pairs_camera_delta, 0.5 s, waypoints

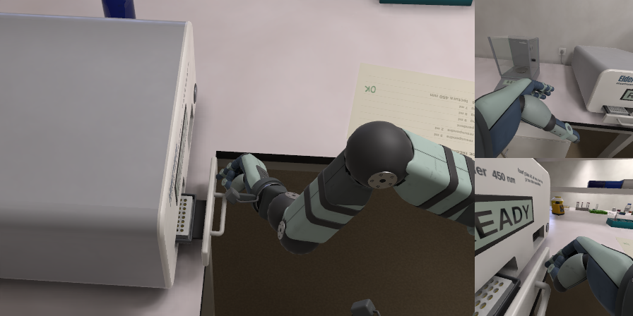R -29 35 1457, -71 19 68, 20 -87 45, 0, tips 17 37 68, 14 40 105, 5 36 63, -9 34 56. L 47 251 1105, -31 -26 92, 93 -29 23, 81, tips 13 10 103, 18 -89 104, 3 -89 105, -11 -90 102. Camera 1284, 0 -57 -82

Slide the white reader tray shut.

R: position x=-46 y=-3 z=+2 rotation rx=+0.4 ry=-3.6 rz=-1.5 thumb thumb_x=+0 thumb_y=+0 thumb_z=+0 index index_x=+0 index_y=+0 index_z=-1 middle middle_x=+0 middle_y=-1 middle_z=+0 ring ring_x=+0 ring_y=+0 ring_z=+0 | L: position x=+0 y=+0 z=+0 rotation rx=+0.0 ry=+0.0 rz=+0.1
